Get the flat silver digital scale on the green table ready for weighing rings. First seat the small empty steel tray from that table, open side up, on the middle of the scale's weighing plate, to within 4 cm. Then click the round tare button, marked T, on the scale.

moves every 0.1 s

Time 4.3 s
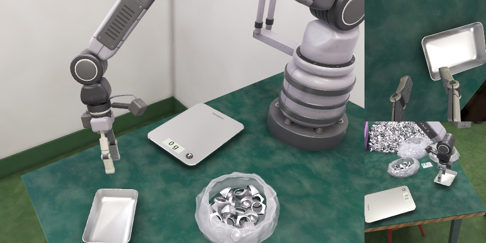C538 R463620373513596475497476403040

R501513496
R502525491500499500482
R504532489
R504532490
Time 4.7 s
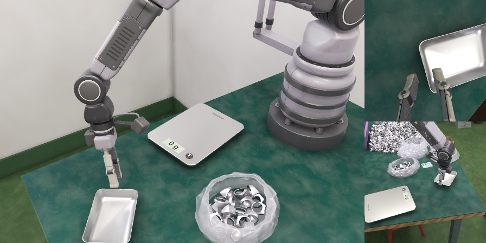C538 R464630369514596476497476403022

R503524493
R502516496
R501508498
hold
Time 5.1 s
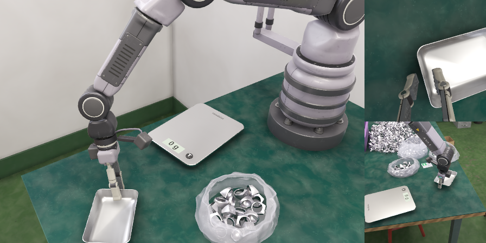C538 R465636368514596475497476403022

hold
R500500500
R500500500500500500478
hold
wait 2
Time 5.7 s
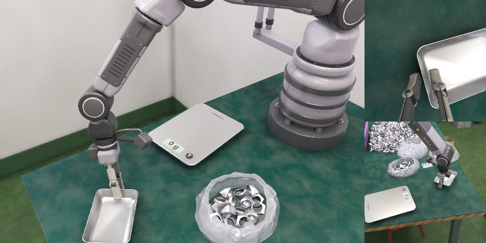C538 R465636368514596475497476403014

hold
hold
hold
hold
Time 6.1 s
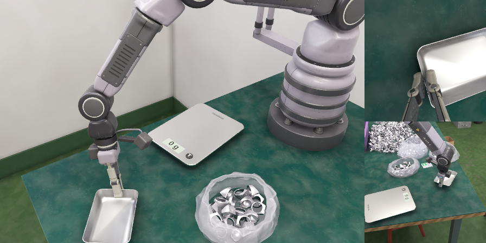C538 R465636368514596475497476403002

R500498500
R500487500
R500475500
R500472500
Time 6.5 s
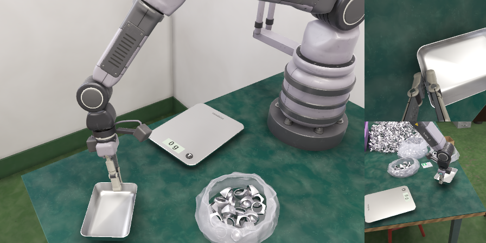C538 R465629368513596476497476403002

R500477500
R500486500500500500500
hold
R500500500
hold
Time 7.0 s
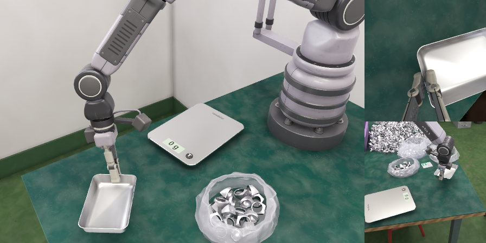C538 R465625368513596476497476403002

R501500502
R506499511500496500500
R513498523500491500500
R520498536500486500500
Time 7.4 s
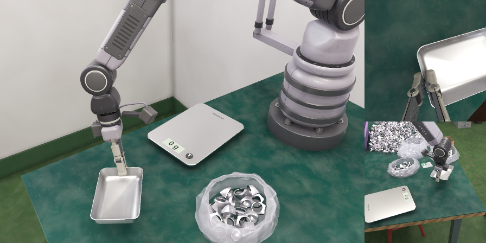C538 R469624374515596477506476403002

R524497545500483500500
R527497549500481500500
R527497548500481500500
R527498548500482500500
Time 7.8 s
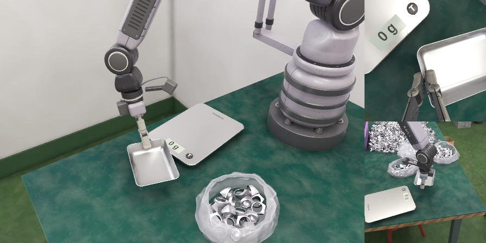C538 R480623395520596482532476408002

R527498548500482500500
R527497548500481499500
R526497547500481499500
R525498545501481500500
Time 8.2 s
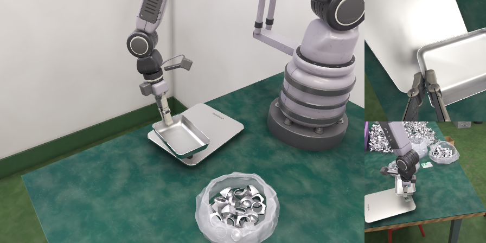C538 R490622412525596487552475418002

R523500542501482500500
R521506538500486500500
R519512534500491500500
R514517525
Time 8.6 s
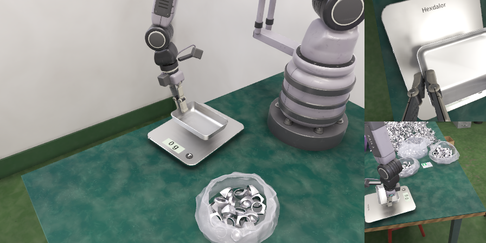C538 R500625430526596493569476431002

R508519515
R503516507
R501511502
R500506500
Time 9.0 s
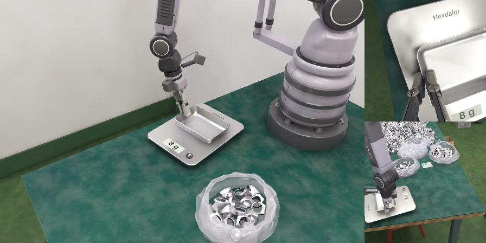C538 R501631433527596493569476431002

hold
hold
R500502499500500500516
hold
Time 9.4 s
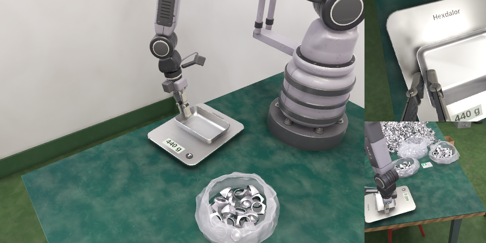C538 R501632433527596493569476431009

hold
hold
hold
hold
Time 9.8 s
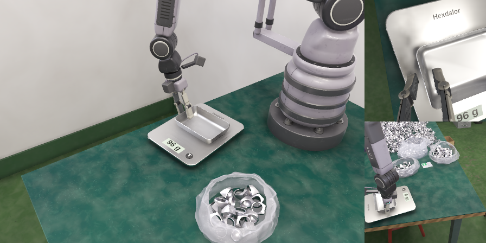C538 R501632433527596493569476431022

R498493501
R495482501
R494476493501500500478
R495478477503500501500
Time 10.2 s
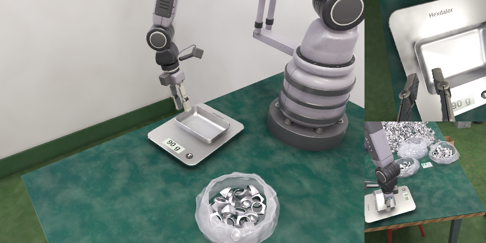C538 R500626432526596493569476431021

R499485463504500502500
R502493455505500503500
R504499451505500503500
R504501451505500503500
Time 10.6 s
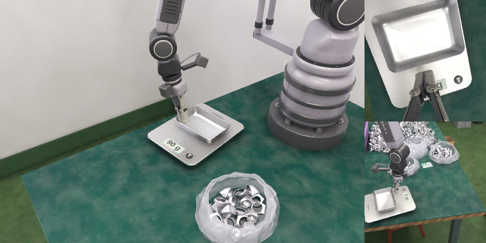C538 R500622412522597501570485430000

R504501453505500503500
R504501456505500502500
R503501465504500502500
R502500476
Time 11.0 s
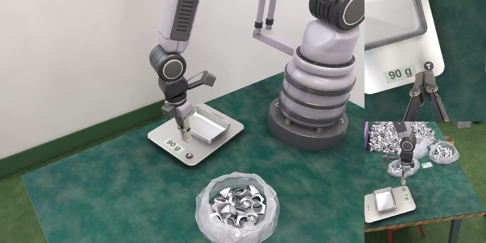C538 R502622395519598508570492429000

R501500486501500501500
hold
R500500499
hold
hold
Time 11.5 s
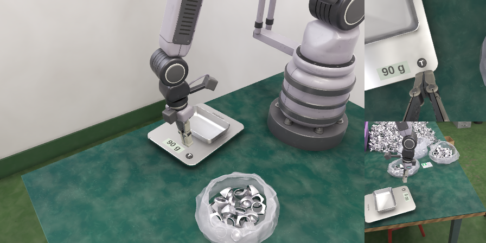C538 R502622393518598509570493429000

R503511505
R506522509500501499500
R506525508
R505522505
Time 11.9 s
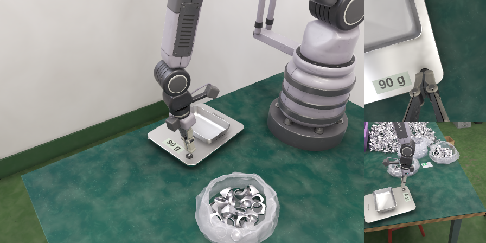C538 R504631396520598508569492428000

R503516503
R501512501
R499506500
hold
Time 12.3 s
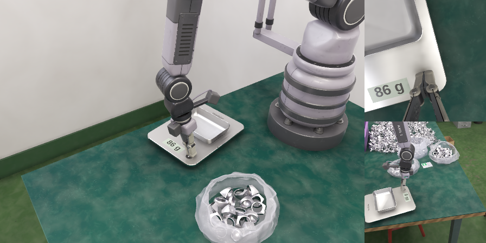C538 R505634396520598509569492428000

hold
R500492500
R500478500500500501540
R500464500500500501540
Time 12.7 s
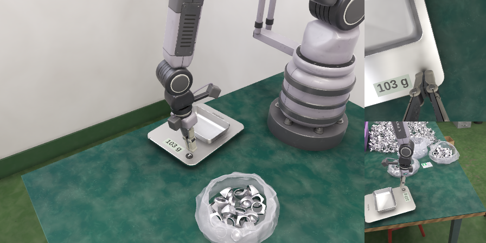C538 R505628396519598508569493428000

R499455499500500500540
R500454500500500500540
R500459500500500500540
R500469500500500500540
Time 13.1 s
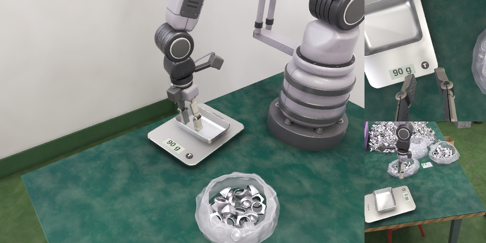C538 R504610396518598508570493428033

R500479500500500499540
R500490500500500499540
R500497500500500500540
R500500500500500500540
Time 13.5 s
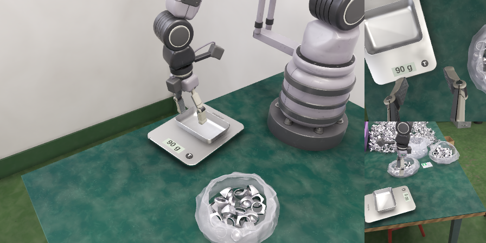C538 R505606396519598508569493428056

R500500500500500500540
hold
hold
hold
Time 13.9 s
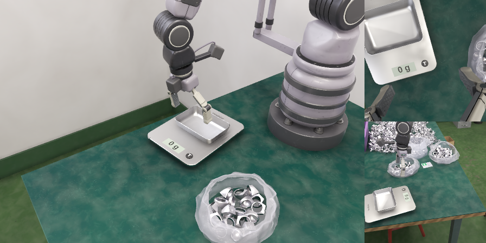C538 R504606396519598508569492428090

hold
hold
hold
hold
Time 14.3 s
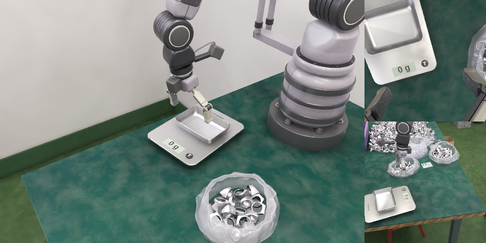C538 R504606396519598508569492428092

hold
hold
hold
hold
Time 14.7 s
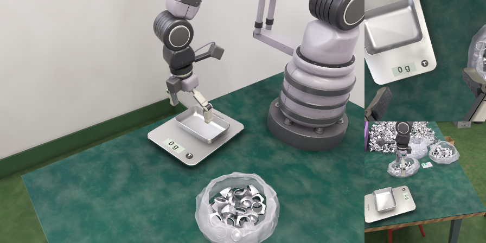C538 R504606396519598508569492428092

done
